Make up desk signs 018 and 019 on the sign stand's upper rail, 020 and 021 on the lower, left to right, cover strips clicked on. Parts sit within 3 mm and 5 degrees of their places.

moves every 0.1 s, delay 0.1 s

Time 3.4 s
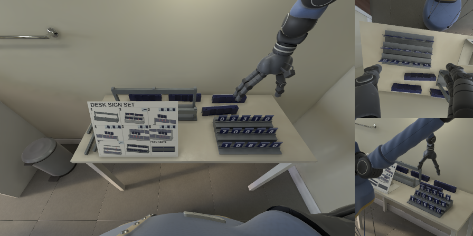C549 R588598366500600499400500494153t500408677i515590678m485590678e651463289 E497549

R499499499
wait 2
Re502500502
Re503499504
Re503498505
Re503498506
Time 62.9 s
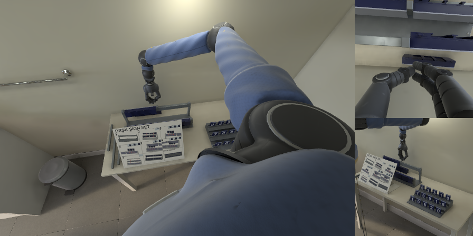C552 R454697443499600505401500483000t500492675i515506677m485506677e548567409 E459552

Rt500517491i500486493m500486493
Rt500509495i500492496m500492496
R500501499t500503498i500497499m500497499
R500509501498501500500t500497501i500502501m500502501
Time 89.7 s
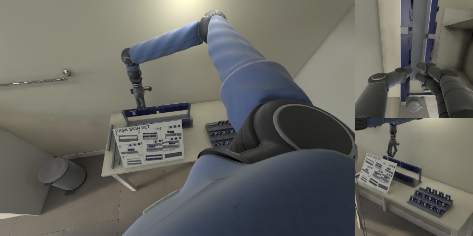C552 R441685417500600493517493402003t500488674i515513676m485513676e537557409 E459552

R555500497t500491503
R556502496e550498495
R557502496i500503501
R556502497
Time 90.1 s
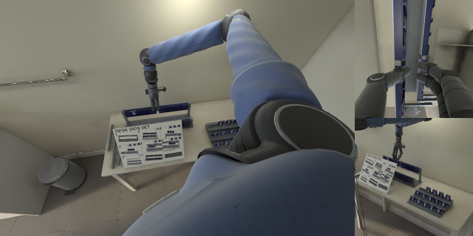C552 R465686416500600492517493402015t500481676i515518677m485517677e560556408 E459552

R557503496
R556504496
R556504496e548501485
R555504496e547500483
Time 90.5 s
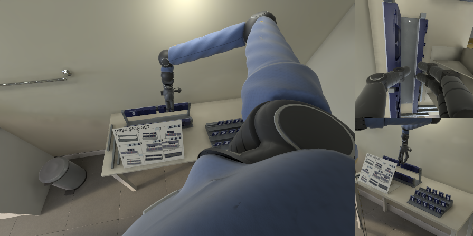C552 R486687415500600492517492402016t500480676i515518678m485518678e582556403 E459552

R556503496500499499500e548500480
R556503496e546502479
R556504495e545502477
R556505495e545501475
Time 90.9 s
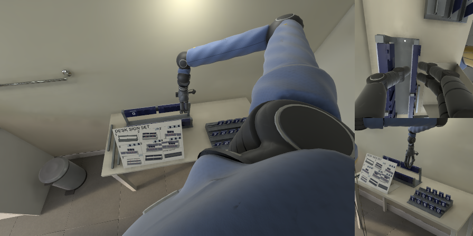C552 R513690414501600492518492402016t500480676i515518678m485518678e603556395 E459552

R556504496
R555504496501500500500
R556504496
R556504496
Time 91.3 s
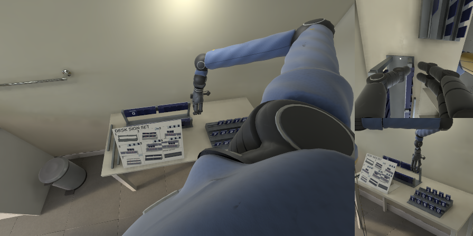C552 R537692413500600493518493402016t500480676i515518678m485518678e623556383 E459552

R556503496500500499500
R556504496
R555504496
R554504496
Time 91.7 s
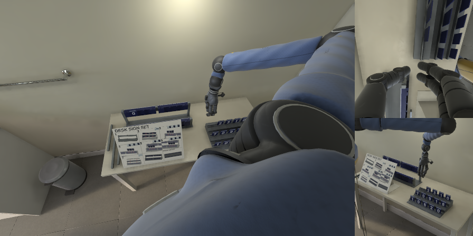C552 R562694412501600492518492402016t500480676i515518678m485518678e639557369 E459552

R554505496
R555506496
R556506497e523500469
R556507497e521501470
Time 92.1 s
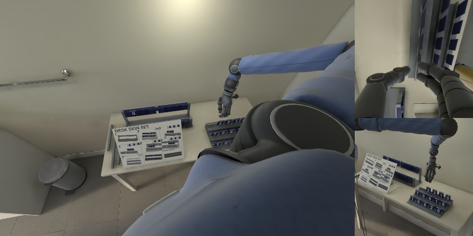C552 R585697411501600492518492402016t500480676i515518678m485518678e651556356 E459552

R555510498e516500476
R552513499501500499500e511499483
R547514500e508499487
R536512501e505500492
